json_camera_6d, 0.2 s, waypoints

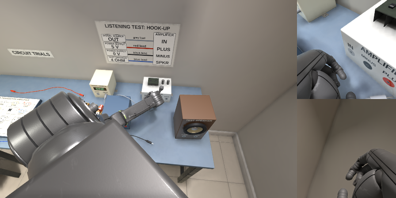R 508 214 298, 18 -1 98, 75 -64 -15, 8, tips 15 24 91, 15 55 92, 6 36 62, -8 34 55, -18 33 50. L 31 26 892, 43 28 85, 86 15 -49, 14, tips 14 -21 90, 14 -58 92, 5 -36 62, -8 -34 55, -18 -33 50. Base. Head 46 53. Camera 1590, 0 -60 -80
{"right": {"position": [0.508, 0.214, 0.298], "rotation": [-0.637, -0.764, 0.104, 0.750, -0.645, -0.146], "gripper": 0.008, "thumb": [0.015, 0.024, 0.091], "index": [0.015, 0.055, 0.092], "middle": [0.006, 0.036, 0.062], "ring": [-0.008, 0.034, 0.055], "little": [-0.018, 0.033, 0.050]}, "left": {"position": [0.031, 0.026, 0.892], "rotation": [0.271, -0.946, 0.178, 0.859, 0.154, -0.489], "gripper": 0.014, "thumb": [0.014, -0.021, 0.090], "index": [0.014, -0.058, 0.092], "middle": [0.005, -0.036, 0.062], "ring": [-0.008, -0.034, 0.055], "little": [-0.018, -0.033, 0.050]}, "base": [0.000, 0.000, 0.000], "head": [0.805, 0.925]}

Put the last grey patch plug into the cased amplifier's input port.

{"right": {"position": [0.509, 0.214, 0.298], "rotation": [-0.637, -0.764, 0.103, 0.750, -0.645, -0.146], "gripper": 0.008, "thumb": [0.014, 0.024, 0.091], "index": [0.014, 0.055, 0.092], "middle": [0.006, 0.036, 0.062], "ring": [-0.008, 0.034, 0.055], "little": [-0.017, 0.033, 0.049]}, "left": {"position": [0.057, 0.032, 0.894], "rotation": [0.460, -0.886, 0.068, 0.823, 0.396, -0.408], "gripper": 0.014, "thumb": [0.014, -0.021, 0.090], "index": [0.014, -0.058, 0.092], "middle": [0.005, -0.036, 0.062], "ring": [-0.008, -0.034, 0.056], "little": [-0.018, -0.033, 0.050]}, "base": [0.000, 0.000, 0.000], "head": [0.804, 0.925]}
